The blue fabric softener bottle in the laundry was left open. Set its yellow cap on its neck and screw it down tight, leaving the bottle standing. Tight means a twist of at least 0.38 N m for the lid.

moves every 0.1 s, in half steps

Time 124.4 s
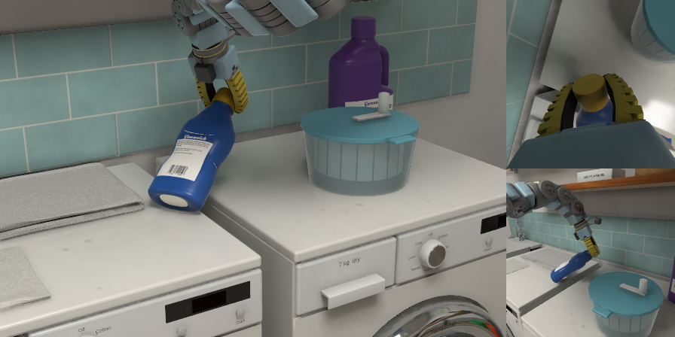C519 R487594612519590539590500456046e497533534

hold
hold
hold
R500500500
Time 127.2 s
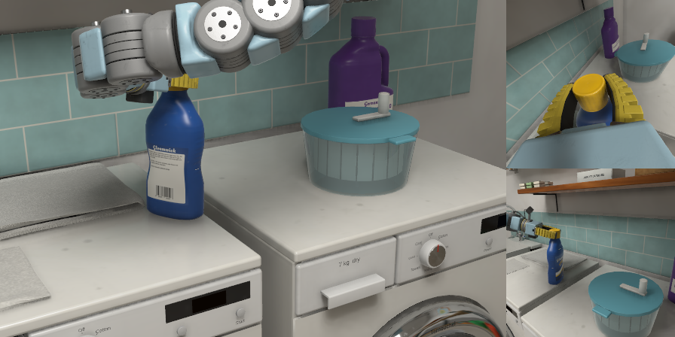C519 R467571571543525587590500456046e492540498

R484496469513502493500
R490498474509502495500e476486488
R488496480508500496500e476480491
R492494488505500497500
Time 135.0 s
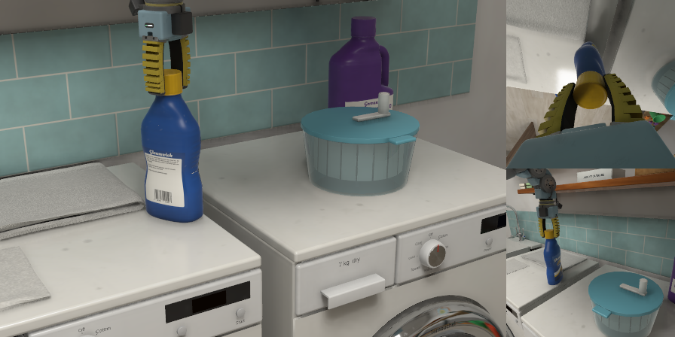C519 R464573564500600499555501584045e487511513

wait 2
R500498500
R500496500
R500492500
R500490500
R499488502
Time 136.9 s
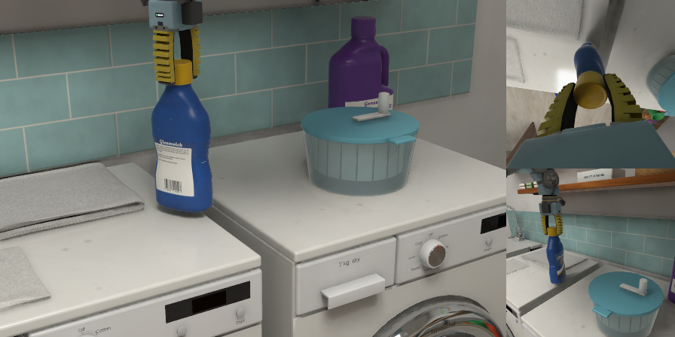C519 R469569568500600499556501583045e486508515

R529494528500504500500e505504519
R531494528501504498500e505508522
R530494530500504500500e506504521
R532494531500506500500e504494521
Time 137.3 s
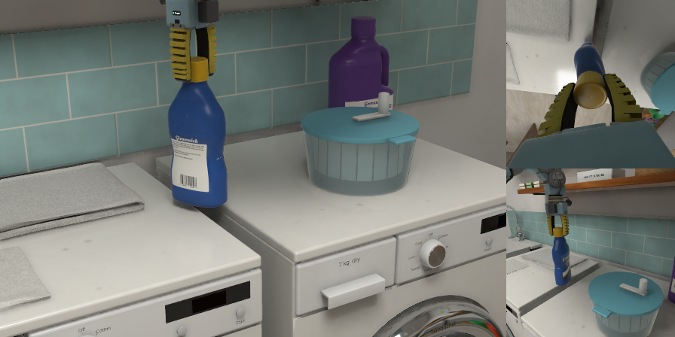C519 R476570574500600499559501581045e488510520

R535492530500508500500e501492524
R535492530501510498500e499488520
R533494529501512498500e498488522
R530494530500516500500
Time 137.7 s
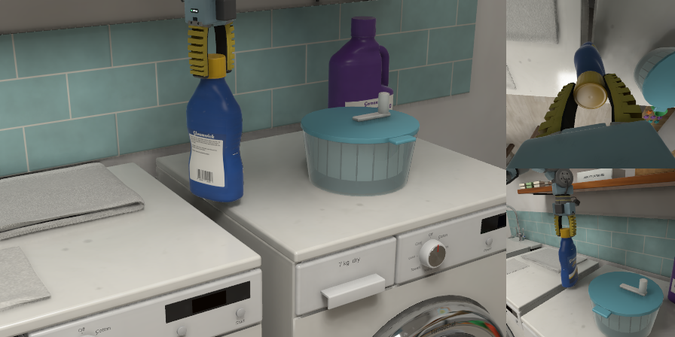C519 R483570580500600499565501576045e488508525

R531494528500520500500
R528492525500524500500
R524492522500522500500
R519494521500520500500
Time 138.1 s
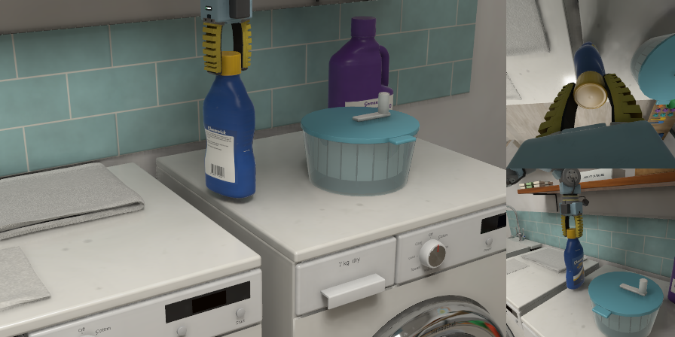C519 R489569586500600499576501565045e489508530

R517498517501518498500
R514502514501514498500
R508506509500508500500
R503508505
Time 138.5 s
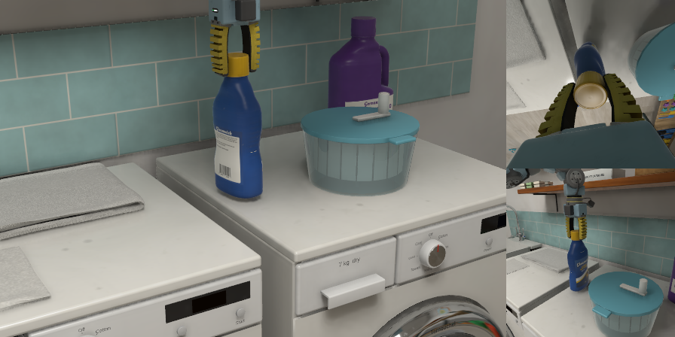C519 R493571589500600499583500556045e490509533

R500506500e508514499
R500502500e507512498
R500498500e501502498
Re500500500
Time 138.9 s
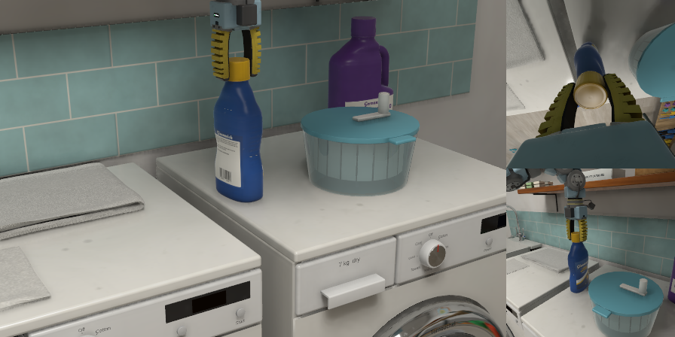C519 R493573589500600499583501556045e492511533

hold
hold
R499504502500502500540
R499506502500502500540
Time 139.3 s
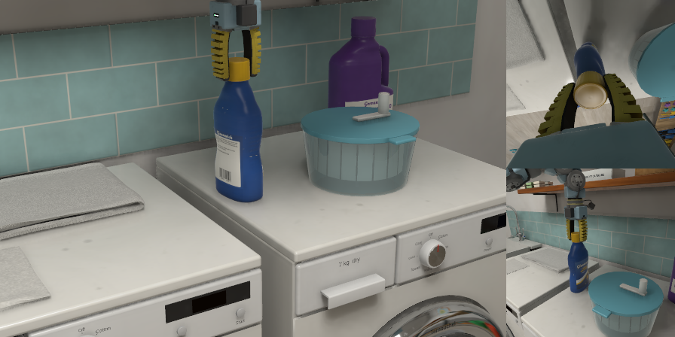C519 R493573589500600499583500555045e492512533

R500506500500500500540
R501502498500500500537
hold
R500502497502500501500
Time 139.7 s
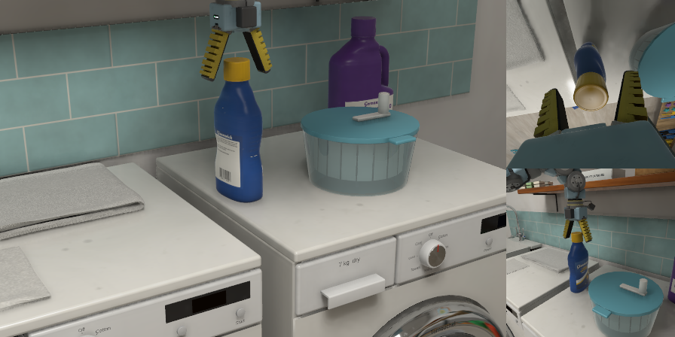C519 R493574589500600499583500555092e492512533

R502504494506496505500
R509508489511494509500
R513516484517494514500
R514524480523492516500e549524429
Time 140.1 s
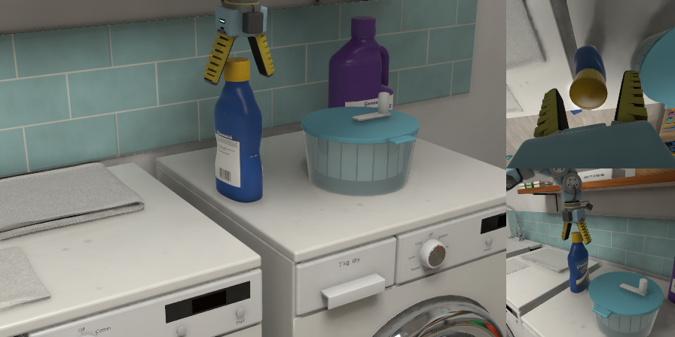C519 R494576587493600507581502558092e495512526

R518532478526494516500e564536421
R514536483529496518500e563526419
R511542486529498521500e564526424
R512546489529500521500e569538430
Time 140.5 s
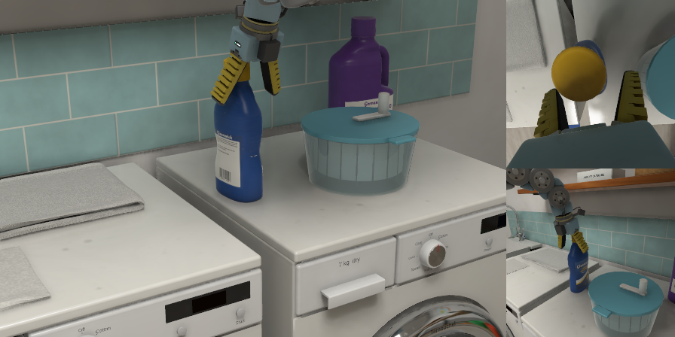C519 R497584583479594525579501562092e509519509

R508550493529500521500e566546438
R504552495529500521500e562552442
R500552497526500521500e555558452
R496552499525500520500e551562459
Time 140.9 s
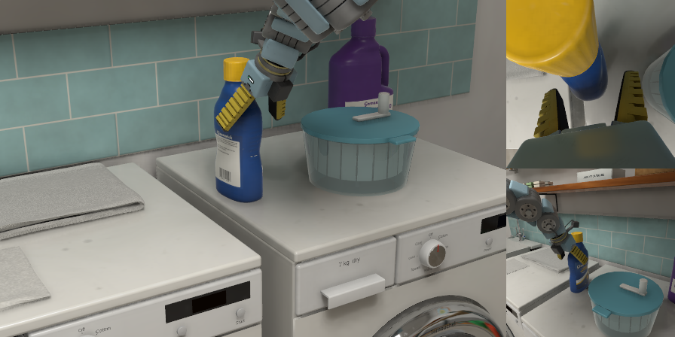C519 R498595582465583543579500562092e522530498

R492550504523500519500
R493550502522500518500
R495542503519500515500
R500530503514502511500
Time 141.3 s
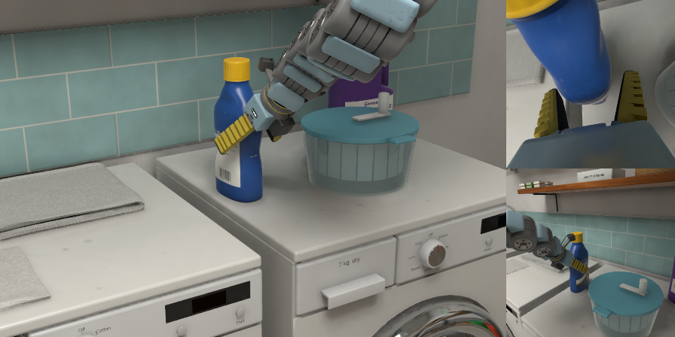C519 R497605583456570555578500562092e534543493

R502518501
R502508501
hold
hold
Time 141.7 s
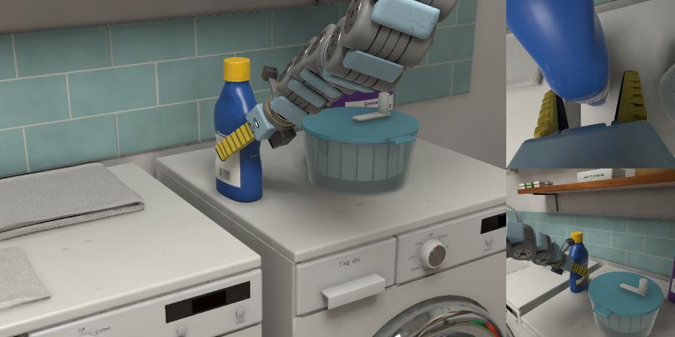C519 R497608583454568558579501561092e538546493

R502500501500516500460
R500500503500528500460
R496502499500520500460
R500500500500508500468
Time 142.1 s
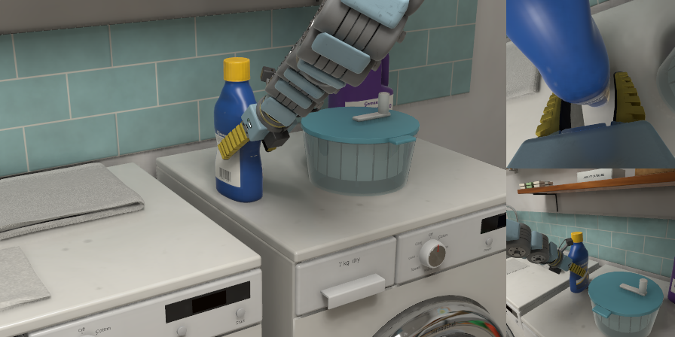C519 R497608584462567563586501551064e529542490

hold
hold
hold
R502500501501500498495
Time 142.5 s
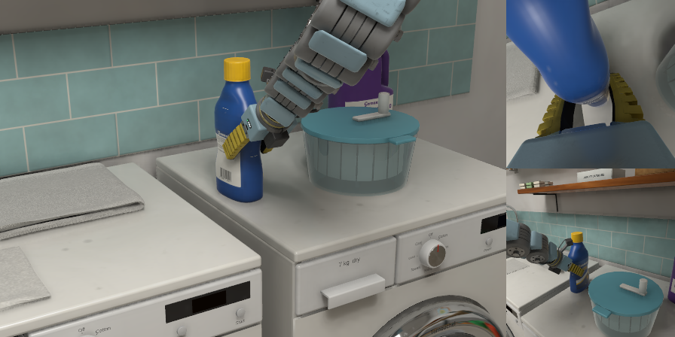C519 R497608584463568564587501550055e528542490

hold
hold
R498500506
R493500512500498500500
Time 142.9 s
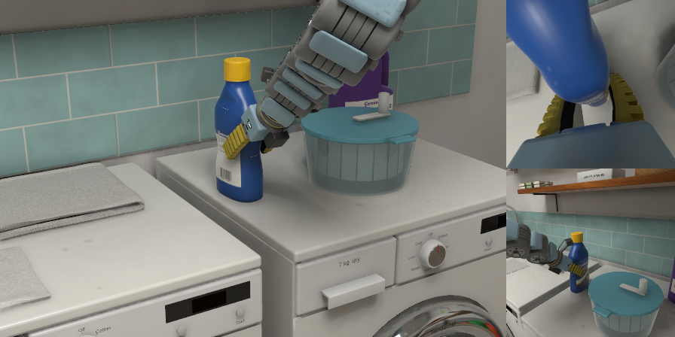C519 R497608584463567564587501550054e528542490

R486500520
R486498524501496498500
R481498533501496498500
R479496539502496501500
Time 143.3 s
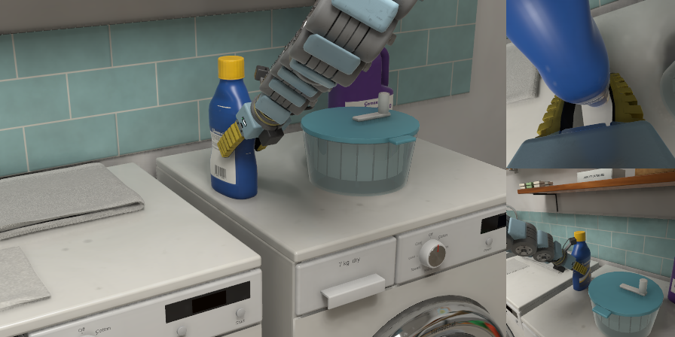C519 R494608589461568562585501552054e526544496

R474496541502494501500
R470496543500492500500e485508544
R468496546500492500500e481506549
R469498545500492500500e487508548
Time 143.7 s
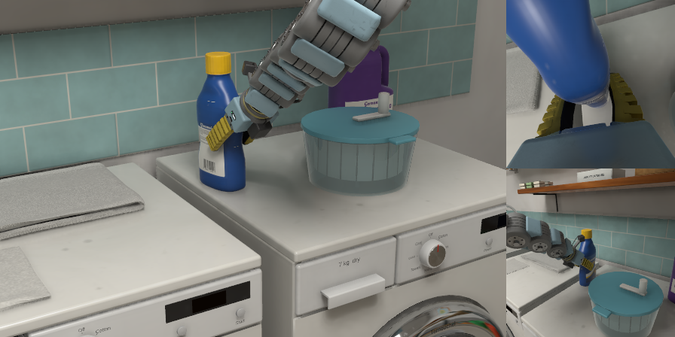C519 R487608599458568560582500557054e523546506

R472498544502492501500e492508548
R471494549502494501500e490508551
R468494549502494501500e491508552
R469498545500492500500
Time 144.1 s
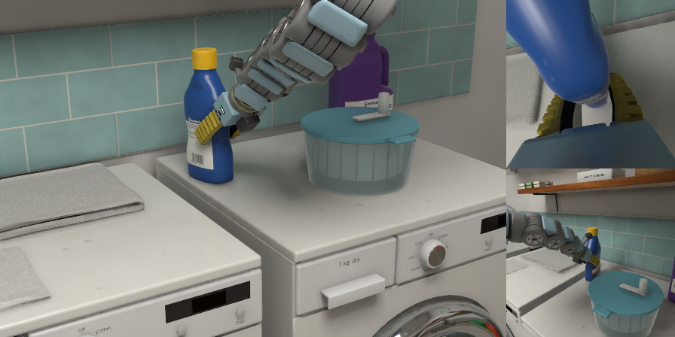C519 R481608609455567558579500561054e521548518

R469496545500492500500
R472494544500492500500
R475496537
R478496534500496503500
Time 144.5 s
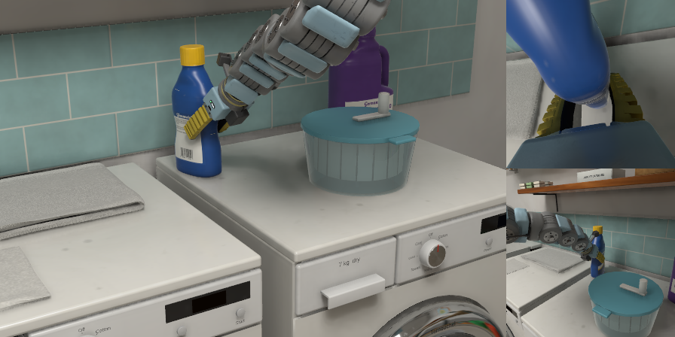C519 R474608619452568556576500565054e519548529

R481498523499494502500
R486496520
R489496517502498501500
R491496511502498501500
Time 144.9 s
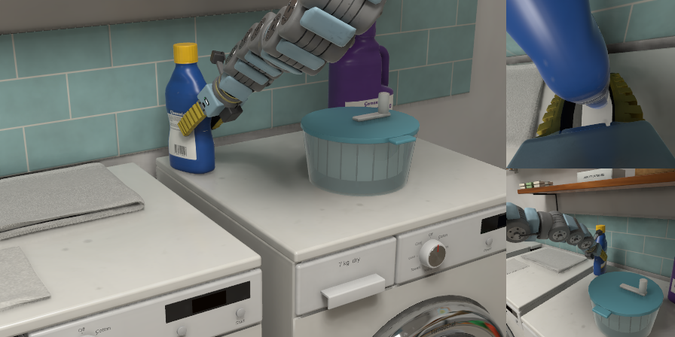C519 R471608624450567554574500567054e519549536

hold
hold
hold
hold
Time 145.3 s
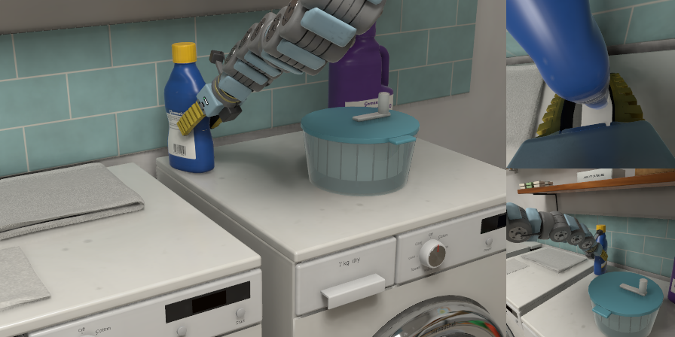C519 R471608624450567554574500568054e519549536

hold
R498496499
hold
R498496499
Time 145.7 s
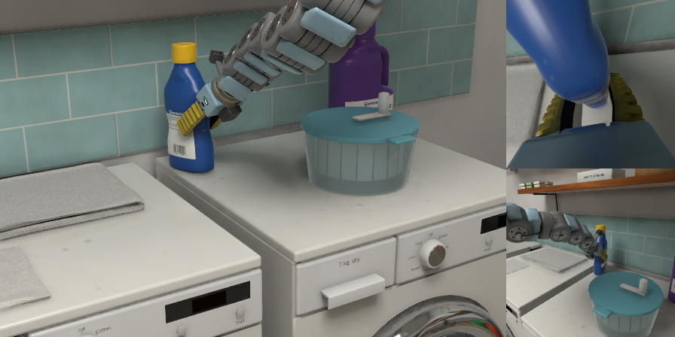C519 R471608624450567554573500568054e518549536

hold
hold
R500496500500500500539
hold
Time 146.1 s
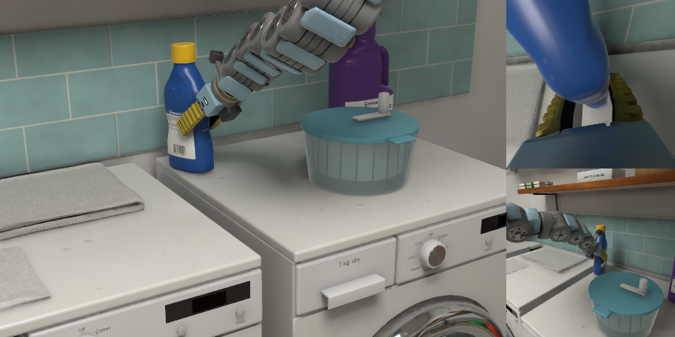C519 R471607624450567554574500568057e518549536

hold
hold
hold
hold
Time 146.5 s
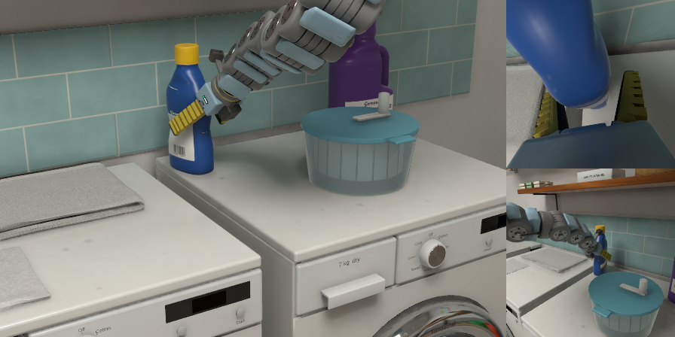C519 R471607624450567554574500568092e518549536

hold
hold
hold
hold
